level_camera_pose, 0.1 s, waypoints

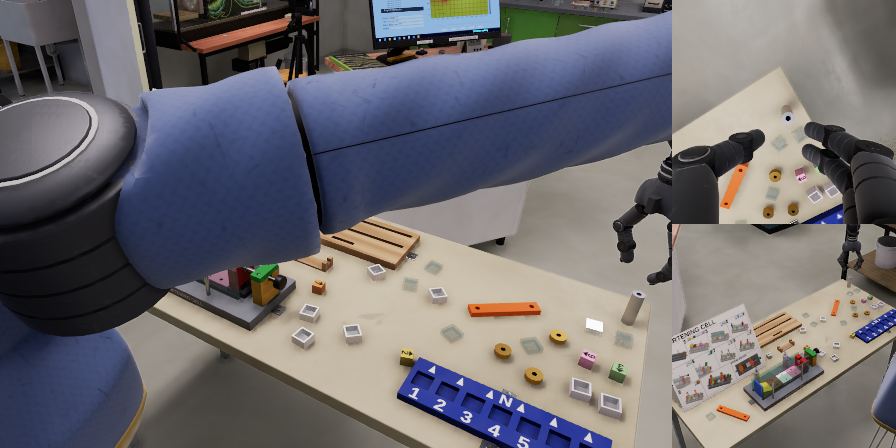R 607 579 796, 0 100 -4, 41 -3 -91, 47, tips 0 -35 176, 15 34 178, -15 34 178. Base. Camera 727, 1 53 85, 100 -2 0
R652645449500600496541497409047t500500500i500500500m500500500 B500500500

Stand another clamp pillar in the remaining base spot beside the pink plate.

R654649449501600497541496409047
